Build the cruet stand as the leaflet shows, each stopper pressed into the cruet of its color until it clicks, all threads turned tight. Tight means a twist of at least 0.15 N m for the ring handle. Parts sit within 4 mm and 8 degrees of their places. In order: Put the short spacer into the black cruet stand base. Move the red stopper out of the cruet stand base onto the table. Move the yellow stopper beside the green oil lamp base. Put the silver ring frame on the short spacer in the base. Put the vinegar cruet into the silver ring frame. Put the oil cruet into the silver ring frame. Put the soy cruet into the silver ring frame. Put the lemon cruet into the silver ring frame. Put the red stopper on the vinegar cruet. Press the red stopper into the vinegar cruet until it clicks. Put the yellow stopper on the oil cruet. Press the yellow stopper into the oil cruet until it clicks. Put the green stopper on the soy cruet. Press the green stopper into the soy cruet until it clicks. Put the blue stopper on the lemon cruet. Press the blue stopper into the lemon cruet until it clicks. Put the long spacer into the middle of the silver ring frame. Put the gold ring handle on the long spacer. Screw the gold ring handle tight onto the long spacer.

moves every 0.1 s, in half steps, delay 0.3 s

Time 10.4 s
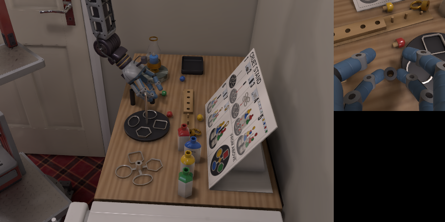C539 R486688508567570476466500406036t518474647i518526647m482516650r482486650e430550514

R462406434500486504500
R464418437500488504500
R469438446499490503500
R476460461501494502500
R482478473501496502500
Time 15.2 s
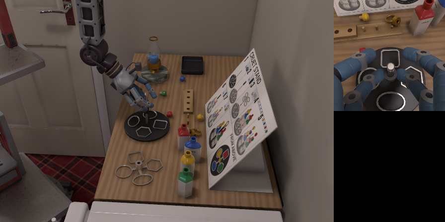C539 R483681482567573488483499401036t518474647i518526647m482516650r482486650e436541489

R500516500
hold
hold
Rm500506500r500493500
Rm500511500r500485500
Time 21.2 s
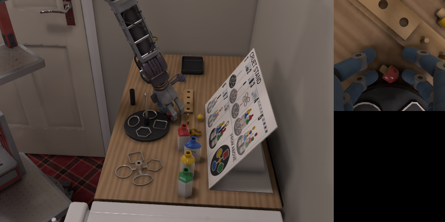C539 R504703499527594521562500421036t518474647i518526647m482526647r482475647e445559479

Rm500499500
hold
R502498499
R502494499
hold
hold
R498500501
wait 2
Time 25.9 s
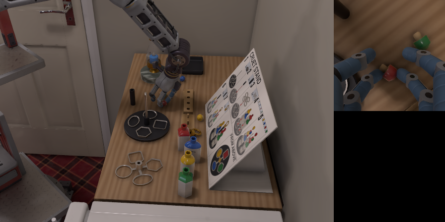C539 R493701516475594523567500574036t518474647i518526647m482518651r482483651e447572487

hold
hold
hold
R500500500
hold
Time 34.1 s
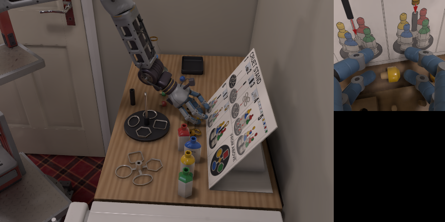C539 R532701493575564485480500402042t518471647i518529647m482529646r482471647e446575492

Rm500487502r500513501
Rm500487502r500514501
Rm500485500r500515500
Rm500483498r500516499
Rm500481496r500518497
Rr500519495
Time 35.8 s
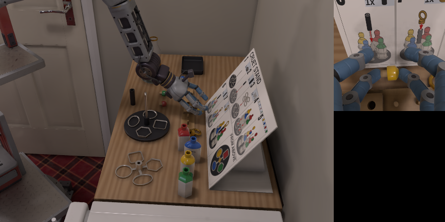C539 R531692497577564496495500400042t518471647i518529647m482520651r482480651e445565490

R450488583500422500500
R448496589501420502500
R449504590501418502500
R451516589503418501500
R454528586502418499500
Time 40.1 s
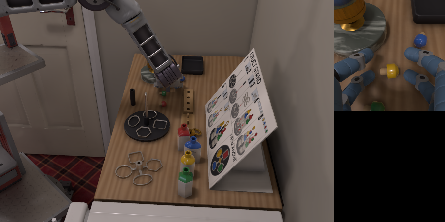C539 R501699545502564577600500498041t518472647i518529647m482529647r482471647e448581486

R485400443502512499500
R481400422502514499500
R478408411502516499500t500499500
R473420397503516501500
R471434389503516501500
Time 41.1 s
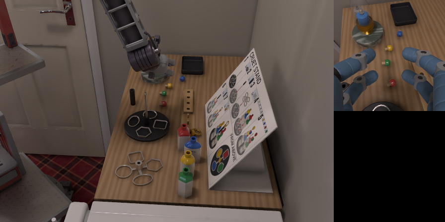C539 R493661509519562576597499476036t518474646i518526647m482526646r482475646e438539464

R467498371503516501500
R467506371502516499500
R468516373502516499500
R469526375502516499500
R469536375503516501500
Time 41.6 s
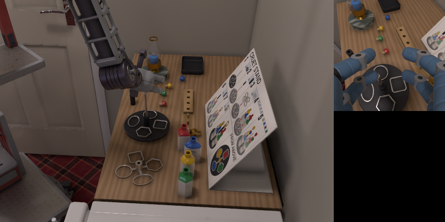C539 R485657476531560574593499462036t518474646i518526647m482526646r482475646e431532442

R470548378503516501500
R472560386500516500500
R477572400500516500500
R480582416502514499500
R488582441502512499500
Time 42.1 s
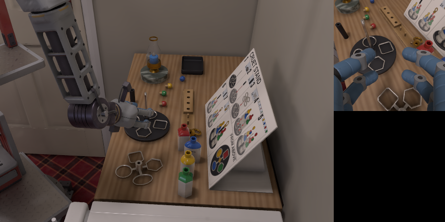C539 R478666444541558570586500450036t518474646i518526647m482526646r482475646e426538418

R493574463500510500500
R499552485
R501534497
R504516503
R501506502
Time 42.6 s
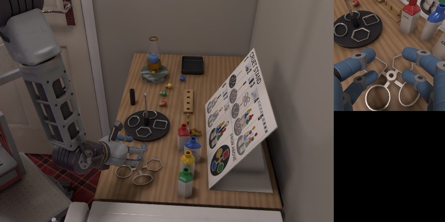C539 R475685428548557566581500441036t518474646i518526647m482526646r482475646e424556402

hold
hold
hold
R502506504
R504512504
R508524507
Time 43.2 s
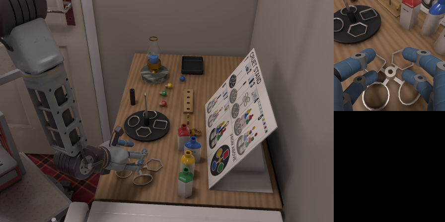C539 R475688428549558566580500441036t518474646i518526647m482526646r482475646e425560401

R509534509
R509540513
R509538513
R509530509
R505520506
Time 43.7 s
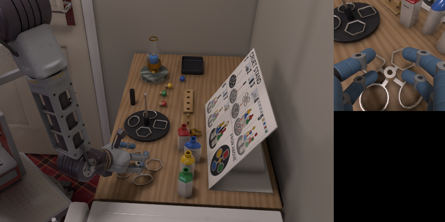C539 R476691429549558566580500441036t518474646i518526647m482526646r482475646e427564402

R502508504
hold
R500500500500502500500
hold
hold
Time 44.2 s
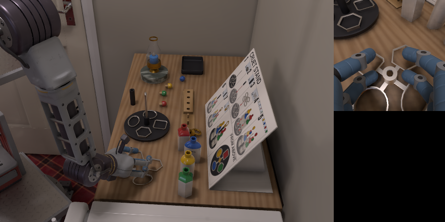C539 R478699432549558566580500441036t518474646i518526647m482526646r482475646e429570403

hold
Rm500487501r500513501
hold
Rm500486500r500514500
Rm500488499r500510499
Rm500483497r500517497
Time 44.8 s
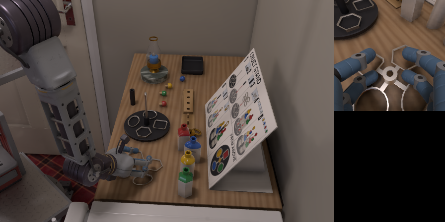C539 R478699432549558565580500440036t518474646i518526647m482526647r482475646e429570403

Rm500482496r500518496
hold
hold
hold
R501492502
R501480502500502500500
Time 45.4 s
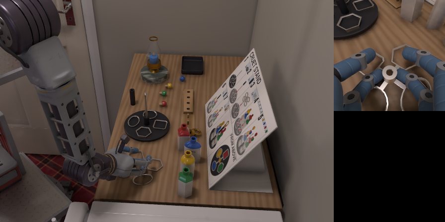C539 R478698432549558565580500440036t518474646i518526647m482516650r482484650e429570403

R503458505502510499500
R503440510502520499500
R501426520502532499500
R500422527502544499500
R498424532502552499500
R498430537500556500500
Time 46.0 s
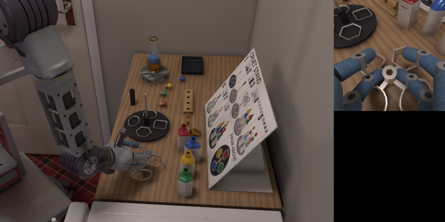C539 R478691432554557562576500435036t518474646i518526647m482516650r482484650e428562404

R496438542501556502500
R496444547501556502500
R496450547500554500500
R496454551498554501500
R497458553498554501500
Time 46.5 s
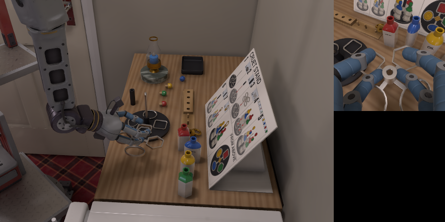C539 R479674439573557538545501411036t518474646i518526647m482516650r482484650e429542420

R497462557498552501500
R500468558497550499500
R501472560497550499500
R501476560499550498500
R502478562499550498500
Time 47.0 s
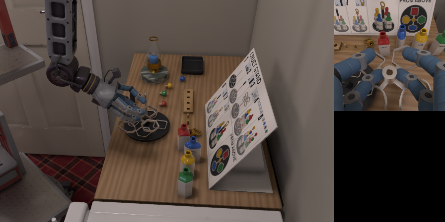C539 R477663450582558501500500400036t518474646i518526647m482516650r482484651e433531453

R503482564499548498500
R504484565501548497500
R504490565502548499500
R502492566502548499500
R502494566502548499500
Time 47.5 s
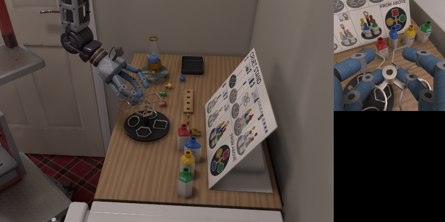C539 R477656464575557466459499409036t518474646i518526647m482516650r482484651e426525487

R502496566501548497500
R499500565502546499500
R496502560501542502500
R496502545502532504500
R496502531501522502500
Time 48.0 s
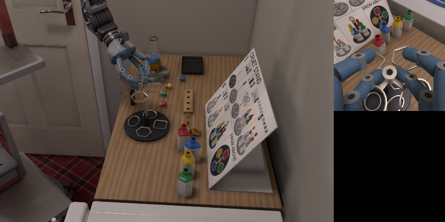C539 R477654481554556437424501435036t518474646i518526647m482516650r482484651e420527507

R496502515
R499500507500504500500
hold
hold
hold
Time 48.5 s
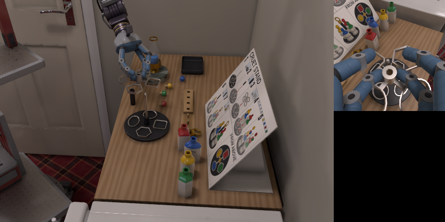C539 R475654491536557427410500456036t518474646i518526647m482516650r482484651e419532515

R504502494
R507502487500498500500
R513506476500496500500
R516508470499496498500
R521510465499496498500
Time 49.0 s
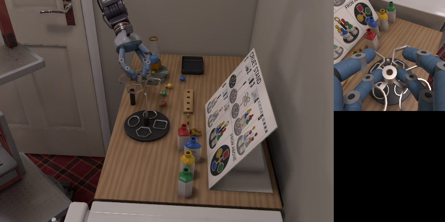C539 R475654492536557426410500456036t518474646i518526647m482516650r482484651e419533515

R521510467500494500500
R516508474
R511504481500498500500
hold
R501500497
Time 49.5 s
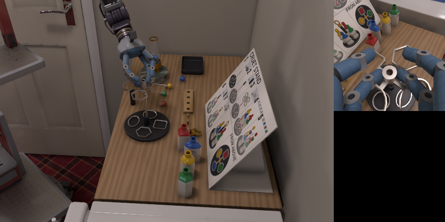C539 R480656484539557428412501453036t518474646i518526647m482516650r482484651e423534510

hold
hold
hold
R500500500
R501504502499498498500
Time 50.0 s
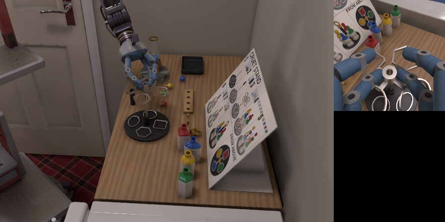C539 R481657482539557428412501452036t518474646i518526647m482516650r482484651e424534509

R501506502
hold
R500502500
R500502500
R500504500
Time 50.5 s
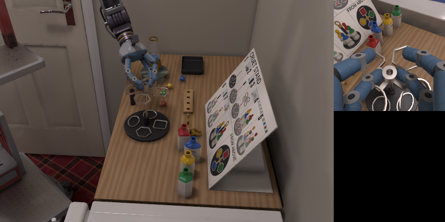C539 R481658482541556428413501451036t518474646i518526647m482516650r482484651e424535509

hold
R498504501
R498504501
R500506500
R500506500
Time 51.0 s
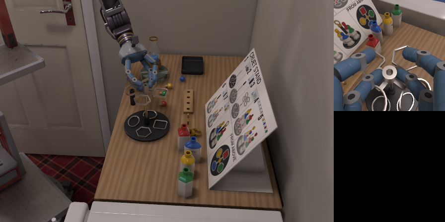C539 R481659482541556428413501452036t518474646i518526647m482516650r482484651e424535509

hold
R500502500
hold
hold
hold
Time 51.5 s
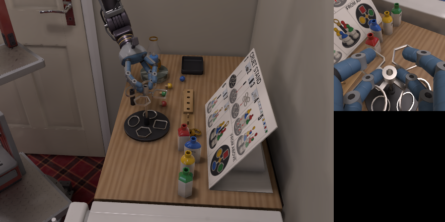C539 R481660482541556428413501452036t518474646i518526647m482516650r482484651e425537509

R500508500498500501500
R500520500
R500540500
R499554503
R501568502
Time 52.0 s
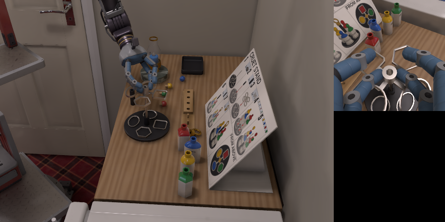C539 R481661482540556428413501452036t518474646i518526647m482516650r482484651e425537510

R501570502
R500570500501502502500
R498562501
R498548501
R498530501
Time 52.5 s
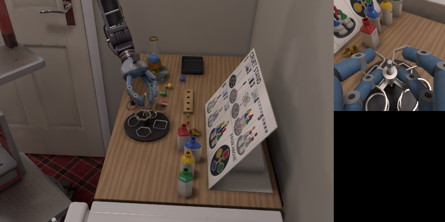C539 R481676482540556427412500452036t518474646i518526647m482517651r482484650e430549513

R500514500
hold
hold
hold
Rm500509500r500492500
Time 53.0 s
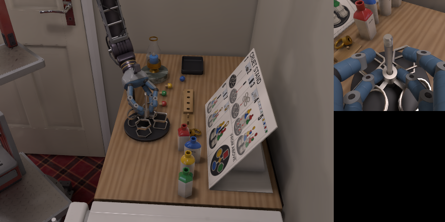C539 R481685482539556427412500453036t518474646i518526647m482517651r482484651e433559514

Rm500513500r500487500
Rm500516500r500484500
Rm500509499r500491499
Rm500499498r500500498
Rm500495497r500505497
Rm500495497
Rr500502498
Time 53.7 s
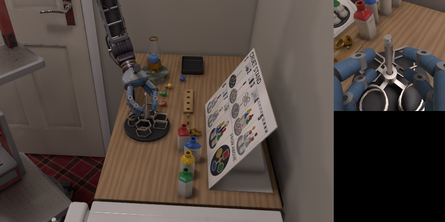C539 R481685482539556427412500452036t518474646i518526647m482529651r482472651e433559514

hold
hold
R500492500m500502500r500498500
R500480500500496500500r500498500
R506464495499488498500
R514454484499480498500
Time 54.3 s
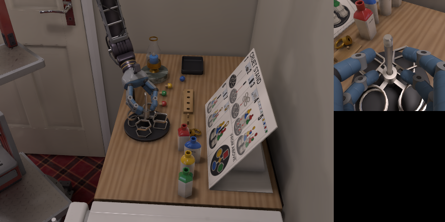C539 R481685482539556427412500452036t518474646i518526647m482524647r482476647e433559514

R527446469499466498500
R535448458500454500500
R538456452498444501500
R542468450499438503500
R544478449501436502500
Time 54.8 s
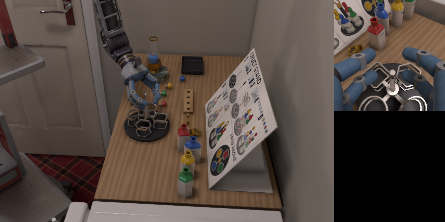C539 R485675478552556435422500437036t518474646i518526647m482526647r482474647e432549510

R546484450503436501500
R549486451502436499500
R549488451502436499500
R546492453502440499500
R542498454502444499500
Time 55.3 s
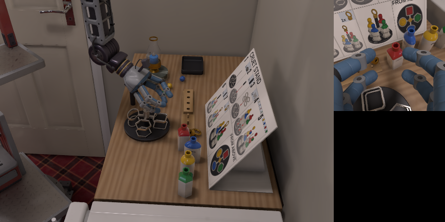C539 R497668467577557470464500407036t518474646i518526647m482526647r482474647e436539486

R537508462500456500500
R530516467500468500500
R522518482500482500500
R515516490500490500500
R507510501
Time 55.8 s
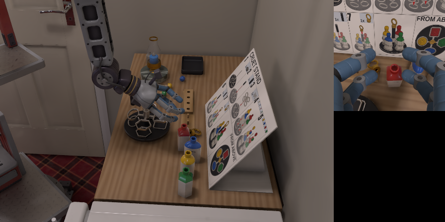C539 R507668457582557507509500400036t518474646i518526647m482526647r482474647e437538456

hold
hold
hold
R503506501
R506512499
R512524501
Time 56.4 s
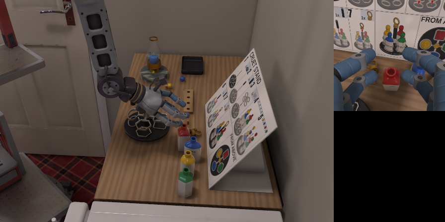C539 R510670456581557513515500401036t518474646i518526647m482526647r482474647e439542450

R516530501
R516536501
R515536499
R512528501
R510518502
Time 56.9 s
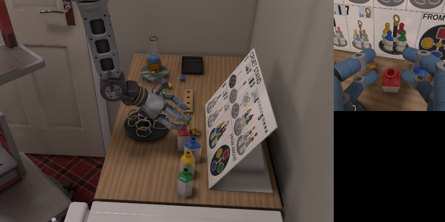C539 R511674456581557513515500401036t518474646i518526647m482526647r482474647e441546450

hold
hold
hold
R500500500m500492500r500508500
Rm500486500r500514500
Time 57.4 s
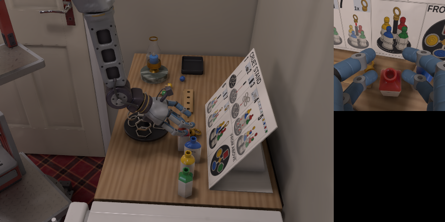C539 R515681456581557513515500401036t518474646i518526647m482526647r482474647e443552450

Rm500486500r500514500
Rm500487499r500513499
Rm500486498r500512499
Rm500484497r500516497
Rm500483496r500518495
R500502500
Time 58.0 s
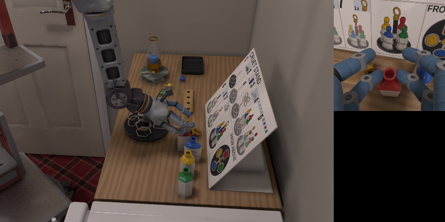C539 R515680456581557513515500401036t518474646i518526647m482516648r482484648e443552450

Rm500483494
Rr500517494
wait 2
R500492500
R499480503
R496458509499502498500
R487440520499506498500
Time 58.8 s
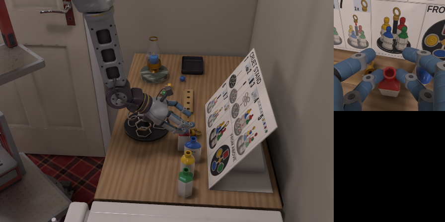C539 R515680456581557513515500401036t518474646i518526647m482515650r482485650e443552450

R471426539499510498500
R455428558502514499500
R439444575502516499500
R429464582499516498500
R432486574499514498500
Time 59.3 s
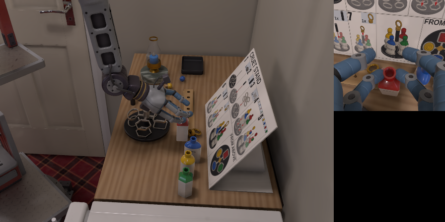C539 R512669460582557509511500401036t518474646i518526647m482515650r482485650e439541455

R443500560499512498500
R462508537499508498500
R478510522497504499500
R493508508
hold
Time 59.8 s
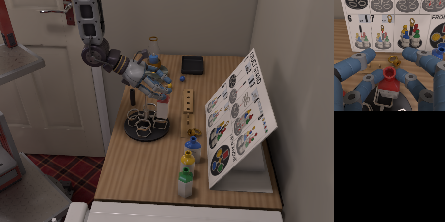C539 R496661477583555499499500400036t518474646i518526647m482515650r482485650e433532476

hold
hold
R500502500502500499500
R501504502501498497500
R503508501501496497500
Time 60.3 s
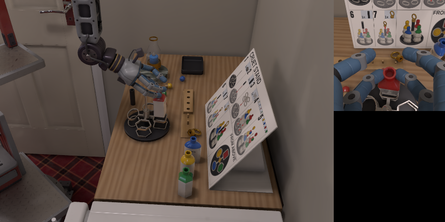C539 R493662480583555497497499400036t518474646i518526647m482515650r482485650e434533480

R503508501
R502508499
R500506500
hold
R498502501
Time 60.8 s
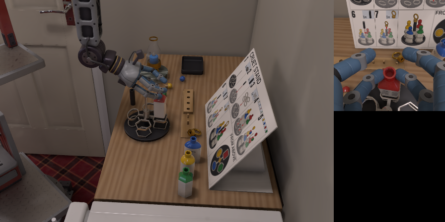C539 R494664480584554499499500400036t518474646i518526647m482515650r482485650e435535480

R498502501
R500504500
R500506500
R500508500
R500510500
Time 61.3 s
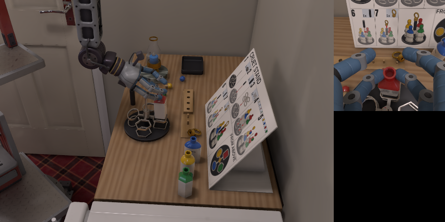C539 R493665480584554499499500400036t518474646i518526647m482515650r482485650e435536480

R500510500
R500510500
R500512500
R500512500
R500512500
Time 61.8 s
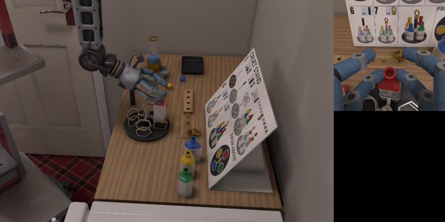C539 R494667480584554499499500400036t518474646i518526647m482515650r482485650e437538480

R500510500
R500512500
R500512500
R500512500
R500510500
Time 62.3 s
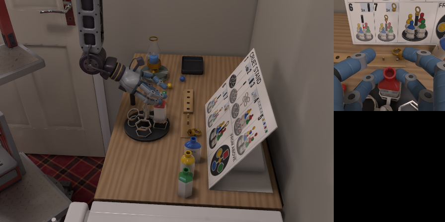C539 R494670480584554499499500400036t518474646i518526647m482515650r482485650e438541480

R500510500
R500510500
R500512500
R500512500
R500512500
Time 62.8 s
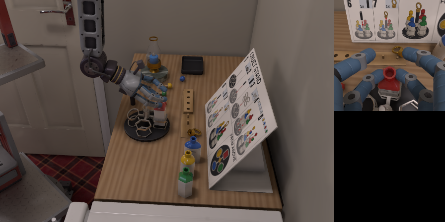C539 R494673480584554499499500400036t518474646i518526647m482515650r482485650e439544480

R500512500
R500512500
R500508500
hold
R500500500
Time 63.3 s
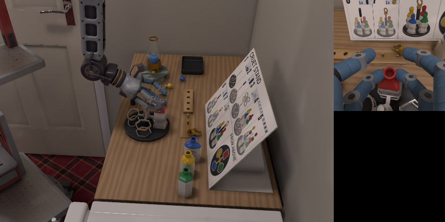C539 R494676480584554499499500400036t518474646i518526647m482515650r482485650e441547481

hold
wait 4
R498500501m500509500r500491500
Rm500515500r500485500
hold
Rm500511499r500490499
